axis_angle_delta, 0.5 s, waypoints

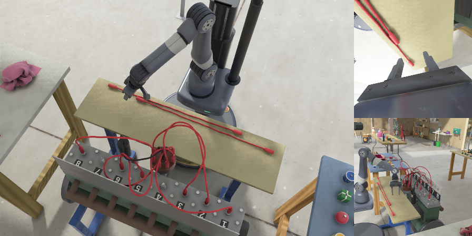R 355 -273 126, -6 -33 -94, 98 -18 0, 55. Base. Camera 1100 217 1419, -47 -15 -87, -37 93 4

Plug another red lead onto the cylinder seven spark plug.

position: -7.1 -12.6 -6.0; rotation: -0.95 0.09 0.31 31.8
base: 0.0 0.0 0.0
